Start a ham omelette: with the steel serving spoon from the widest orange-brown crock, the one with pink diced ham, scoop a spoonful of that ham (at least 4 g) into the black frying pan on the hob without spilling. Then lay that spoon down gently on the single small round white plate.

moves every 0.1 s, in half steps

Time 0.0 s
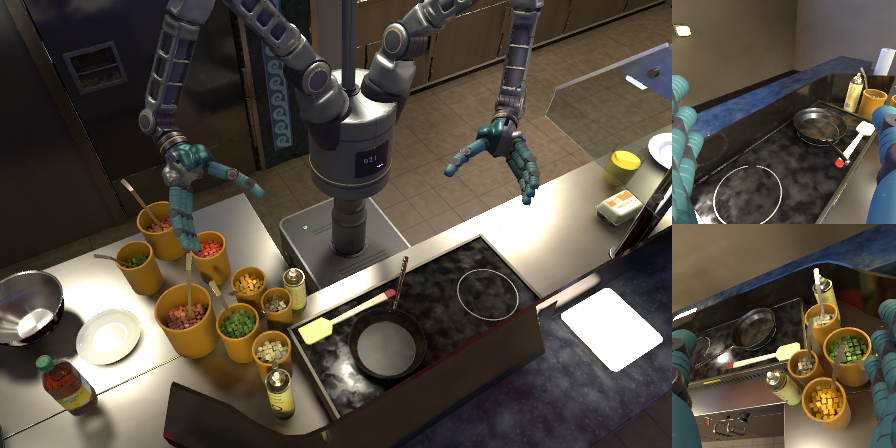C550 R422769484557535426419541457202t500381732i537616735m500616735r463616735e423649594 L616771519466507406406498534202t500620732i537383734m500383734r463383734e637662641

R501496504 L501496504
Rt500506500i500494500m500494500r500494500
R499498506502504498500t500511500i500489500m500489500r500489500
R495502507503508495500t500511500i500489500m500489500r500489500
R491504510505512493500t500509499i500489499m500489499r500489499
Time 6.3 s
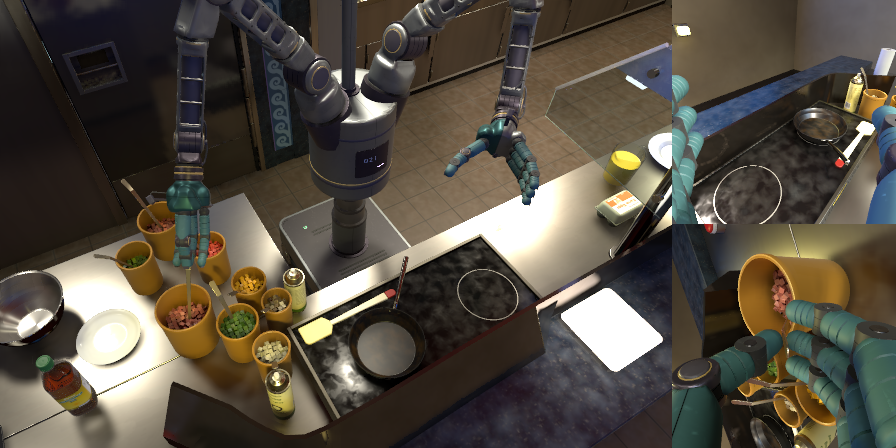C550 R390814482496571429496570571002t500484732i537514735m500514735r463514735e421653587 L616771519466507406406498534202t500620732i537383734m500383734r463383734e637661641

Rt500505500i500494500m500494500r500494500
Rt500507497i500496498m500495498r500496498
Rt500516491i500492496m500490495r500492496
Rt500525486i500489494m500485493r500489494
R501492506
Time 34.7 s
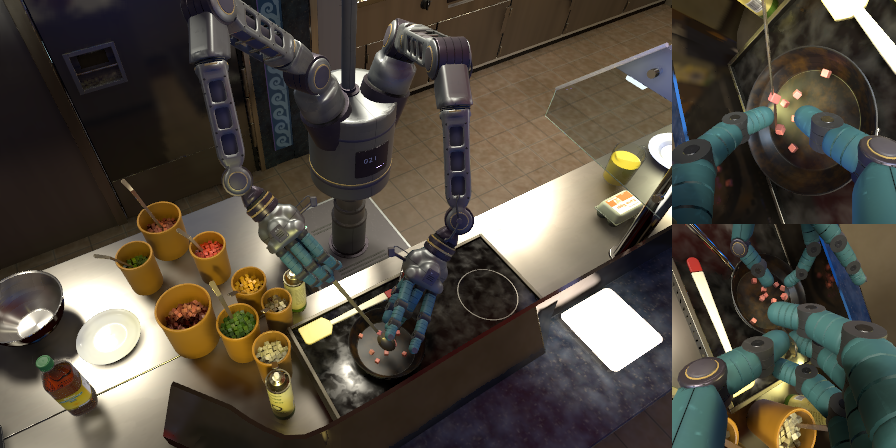C550 R493797455565565461505445417000t500492730i537496728m500516736r463495728e422662570 L539831437447568449498559581023t500527732i537336707m500476734r463336707e579700568

L498496502
hold
hold
hold
hold
hold
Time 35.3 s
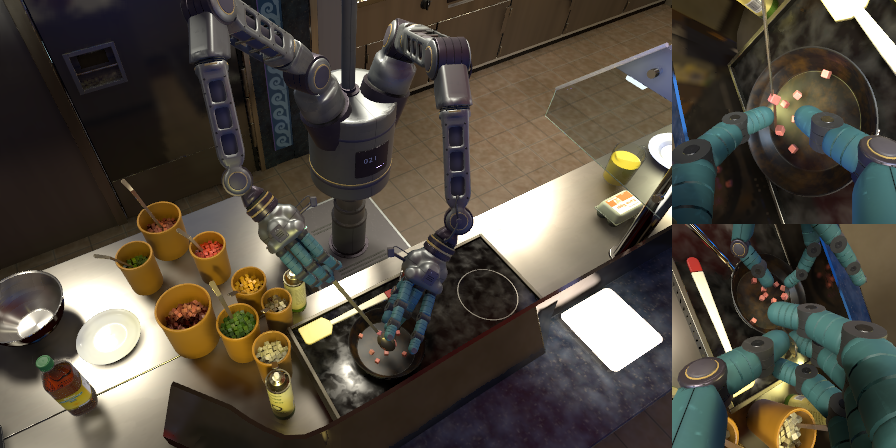C550 R493797455565565461505445417000t500492730i537496728m500516736r463495728e422662570 L539831437447568449498559581023t500527732i537336707m500476734r463336707e579700568

hold
hold
hold
hold
L497494496
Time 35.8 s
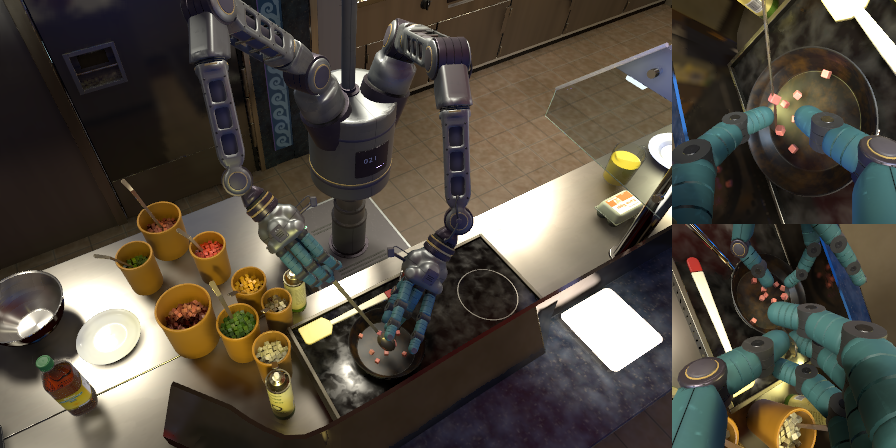C550 R493797455565565461505445417000t500492730i537496728m500516736r463495728e422662570 L539831437447568449498559581023t500527732i537336707m500476734r463336707e579700568

L492492489
L483494485
L477500484
L475504486
L478504491t500499500m500501500
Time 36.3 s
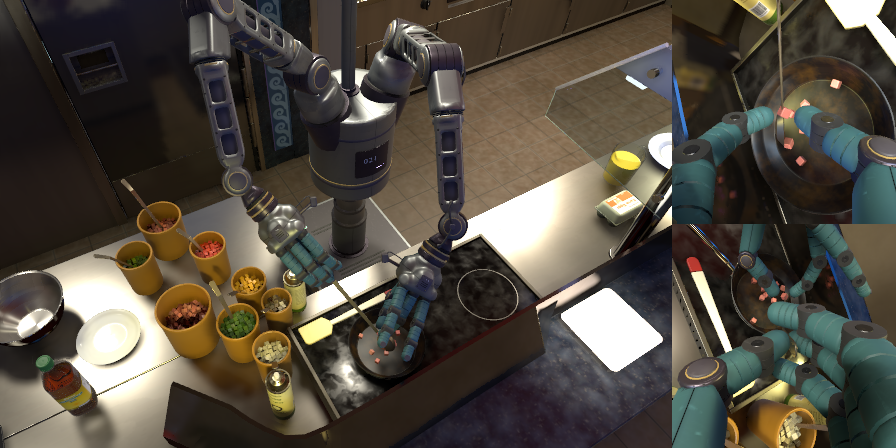C550 R493797455565565461505445417000t500492730i537496728m500516736r463495728e422662570 L534831432447568450498558581023t500527732i537336707m500476734r463336707e574703566

L485504496i500503502m500502500r500503502
L490502500i500499500r500499500
Lt500499500i500501501m500502500r500501501
Li500498498m500500501r500498498
Lm500499500
